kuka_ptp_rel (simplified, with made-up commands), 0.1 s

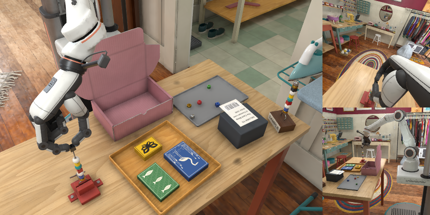R joints 21 16 99 -57 48 91, 660 -325 201, 35 0 -94, 1 -100 0, 0, tips 24 49 155, 26 78 157, 9 63 93, -14 59 83, -31 58 75. Torso joints 480. Base. Camera 1176 -416 782, -59 42 -68, 58 81 0

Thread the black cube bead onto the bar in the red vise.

PTP_REL {A1 -0.07, A2 0.16, A3 0.07, A4 -0.29, A5 0.07, A6 0.51}
